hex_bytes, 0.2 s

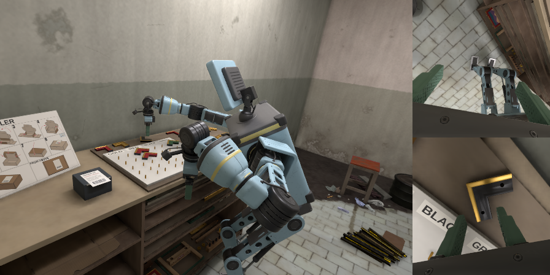R -330 553 1513, 0 100 0, -26 0 96, 47. L -11 443 747, -1 97 26, -1 -26 97, 110. Base. Camera 1486, 4 34 94, 99 -11 0

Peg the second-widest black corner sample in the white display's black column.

8037FF94A80080080093B800800800800800800000800800800
